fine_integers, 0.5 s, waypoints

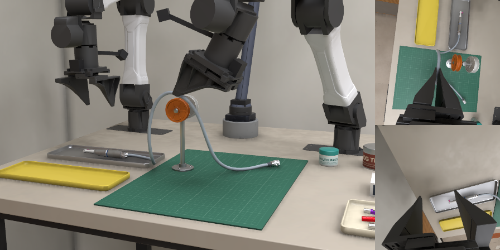R 266 -284 116, 0 2 -100, -1 100 2, 75. L 457 48 185, 1 -48 -88, -100 0 -1, 6. Camera 1300 502 308, -87 -45 -20, -46 89 -1
26648,-28404,11607,155,-31389,-283,7500,45715,4841,18475,19423,-19418,5090,556

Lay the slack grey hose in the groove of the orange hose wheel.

26647,-28401,11606,158,-31389,-283,7500,42731,4341,18696,19391,-19330,4970,225
